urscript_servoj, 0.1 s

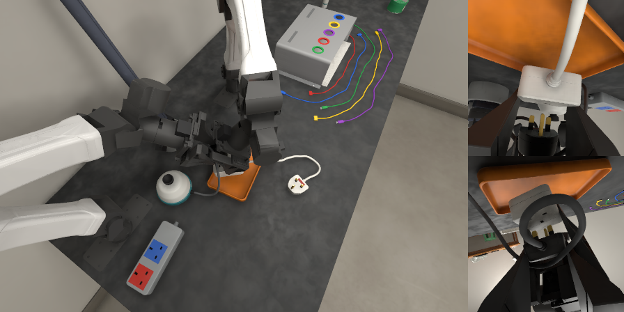R joints 83 -25 141 18 134 40, 190 -26 917, 75 43 -50, -45 89 10, 50. L joints 50 16 101 64 52 -98, 228 -4 866, -47 -39 -79, 56 -83 8, 59. Camera 394 -227 1413, -27 40 -88, 86 52 -3
servoj([1.4557, -0.4389, 2.4621, 0.3135, 2.3414, 0.7049]) # right
rq_move(87) # right
servoj([0.8643, 0.2727, 1.7699, 1.1102, 0.9122, -1.7170]) # left
rq_move(53) # left

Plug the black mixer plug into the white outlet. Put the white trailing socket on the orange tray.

servoj([1.4461, -0.4394, 2.4860, 0.2985, 2.3245, 0.7040]) # right
rq_move(121) # right
servoj([0.8666, 0.2704, 1.7701, 1.1102, 0.8938, -1.7195]) # left
rq_move(70) # left
